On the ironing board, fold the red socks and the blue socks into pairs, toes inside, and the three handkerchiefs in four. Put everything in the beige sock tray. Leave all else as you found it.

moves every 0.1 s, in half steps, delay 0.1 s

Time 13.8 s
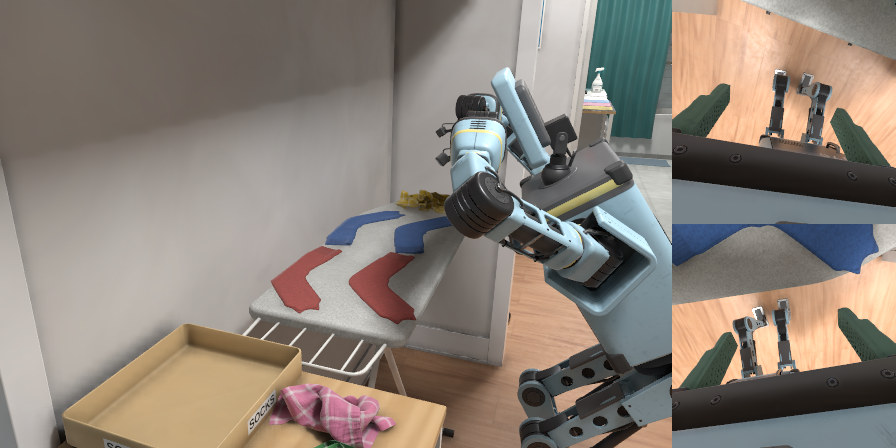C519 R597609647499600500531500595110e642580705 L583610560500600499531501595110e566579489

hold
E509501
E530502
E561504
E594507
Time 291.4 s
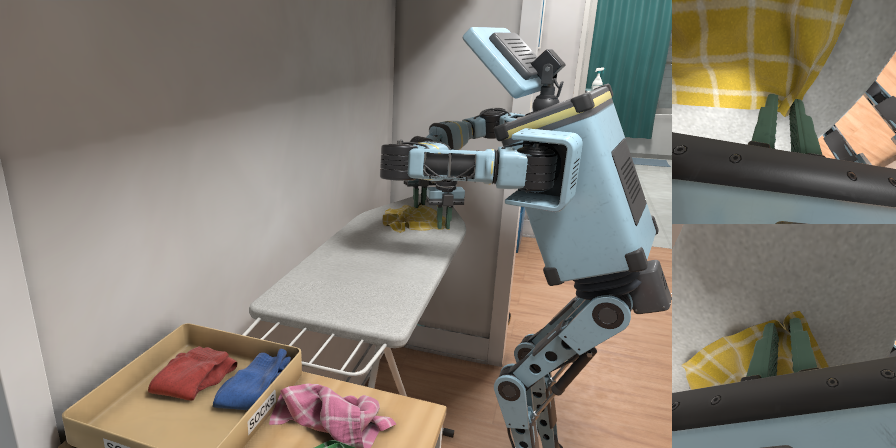C519 R575652720500600500598501519015e645581751 L587652662500600500600500501014e541584601

R492508498500500500495 L489506498500500500495
R490508499500500500495 L487508499
R492508498
hold
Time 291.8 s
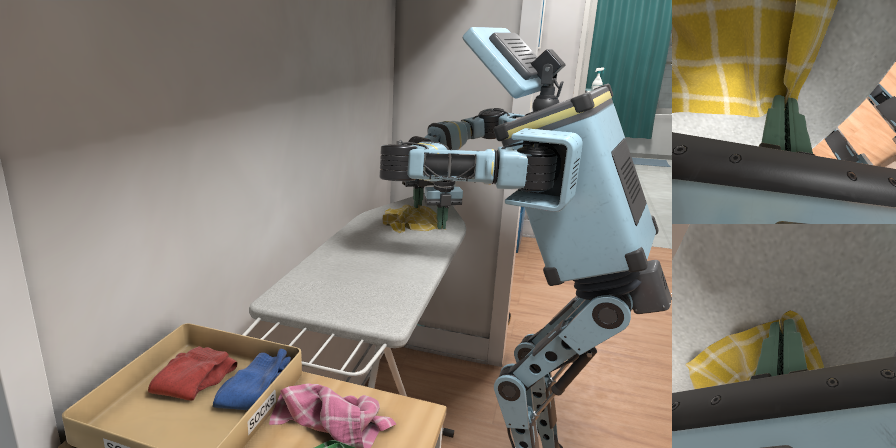C519 R574652720500600500598500519002e643581750 L585652662500600500600500501002e541584600

hold
L494506499
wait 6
R497500499 L494498499498498501500
R496492501 L494490499498496501500
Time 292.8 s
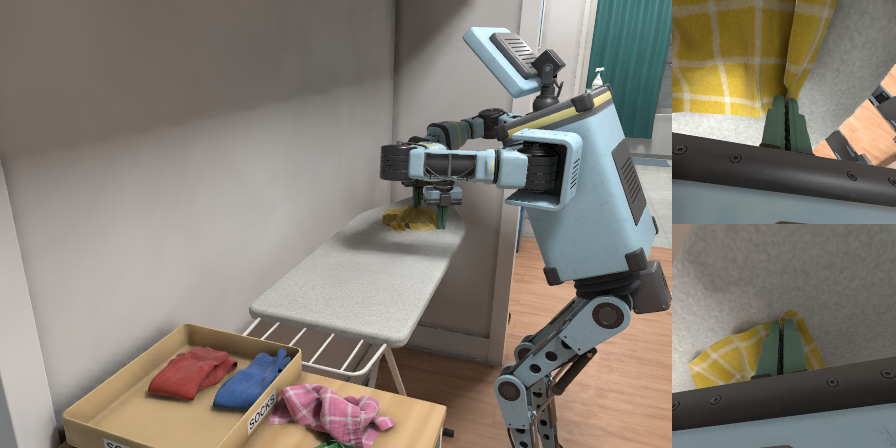C519 R573651720500600500598500519002e643581749 L585652662500600500600500501002e541584600

R496482501 L496480501500496500500
R498476501497498499500 L498476501500496500500
R500472500 L498474501500496500500
R497470502 L496470501499496498500
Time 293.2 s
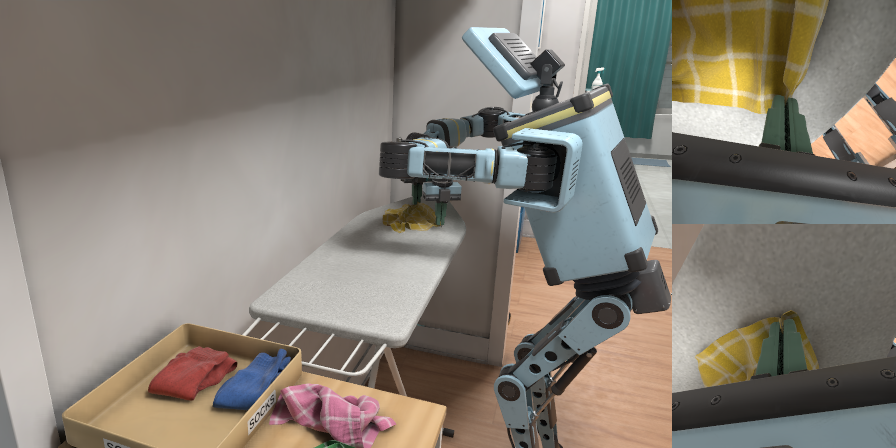C519 R572647720500600499598500520002e643580749 L584648662500600500600500505002e541582600

R496466501500502500500 L494466499
R496462501500504500500 L493462500
R493456500500504500500 L490456499
R493452500500504500500 L486452497
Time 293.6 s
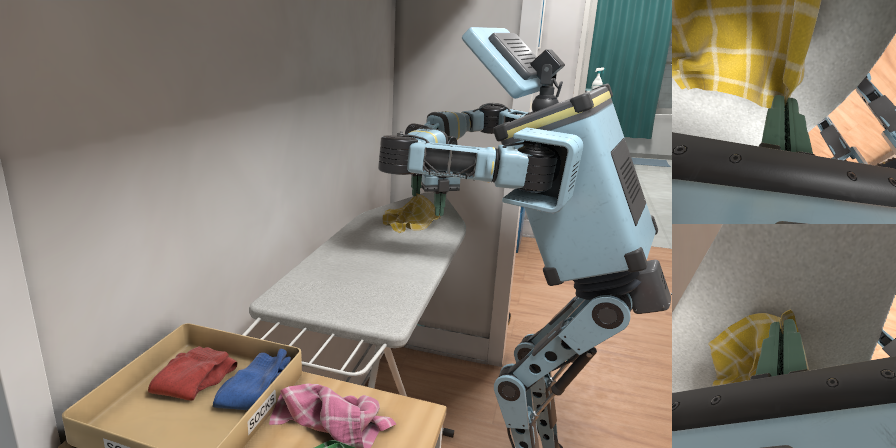C519 R571639720500600499598500518002e643577749 L582640662500600500600500506002e541578598

R491448497500506500500 L481450493500502500500
R491444497500506500500 L478444493e499468481
R489440495500506500500 L477440491e501462480
R492436498502506499500 L476436492498502501500
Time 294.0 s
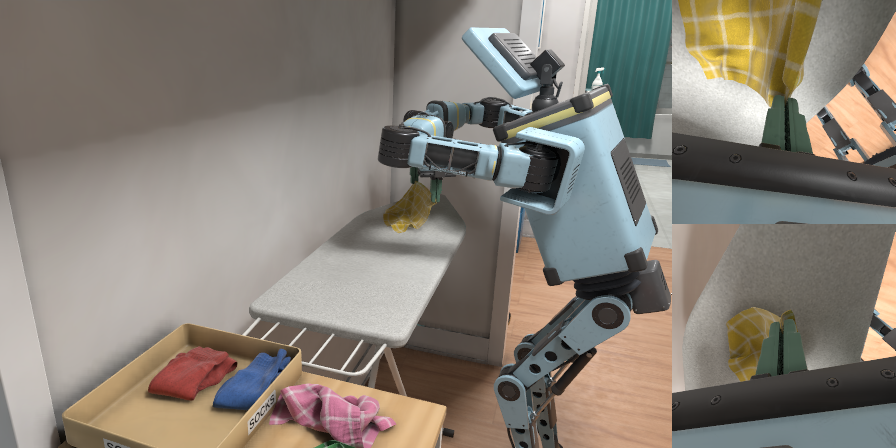C519 R569627720500600499599500514002e642571748 L578628661500600500600500505002e540572595

R496434498502510499500 L477434491498506501500
R503432498500516500500e506460494 L480430492500510500500
R515428497499520498500 L481428493500516500500
R527426497499524498500 L481426493500518500500
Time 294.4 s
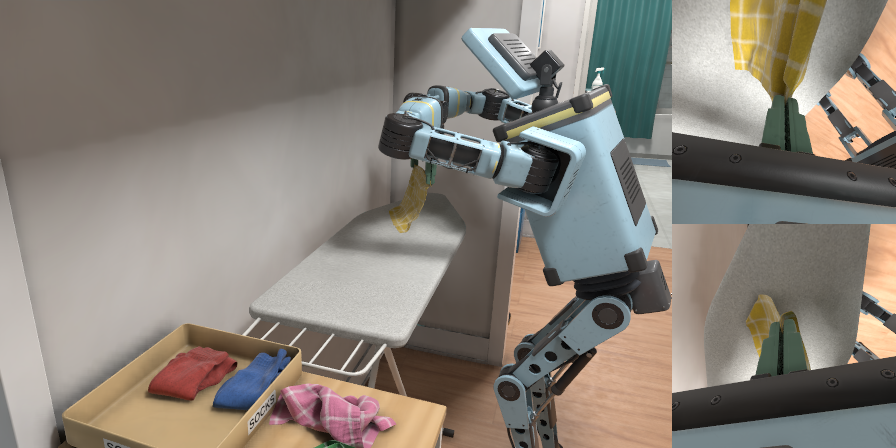C519 R569612719500600499600500504002e642564746 L573612660500600500600500499002e541565590

R536428493500526500500 L481428493500520500500
R542432491502526499500 L484434494498520501500
R544442490502524499500 L484444494498520501500e507476496
R543452488500524500500 L485452496500522500500e507478496
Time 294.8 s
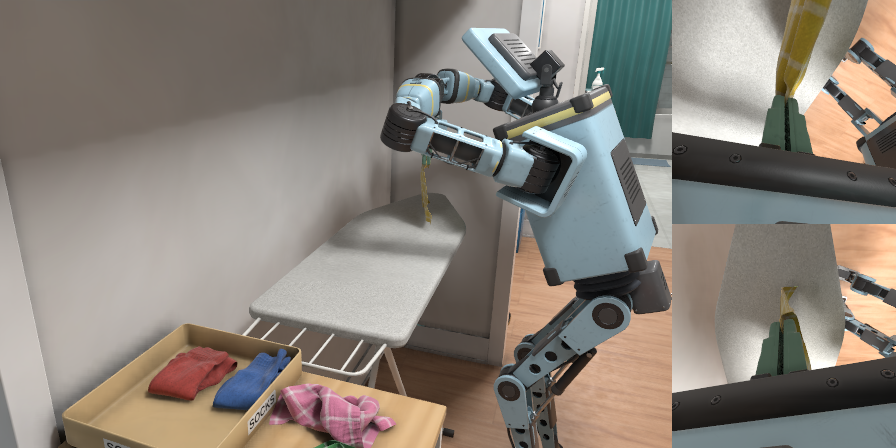C519 R578596717500600499599500485002e647555747 L569597658500600499599500484002e542559588

R540460485500528500500 L485460496500524500500e506482494
R539468483501530497500 L487468494500528500500e507478493
R537472480501528497500 L488474496500528500500e508476490
R535478477500524500500 L489478495500526500500e507480493
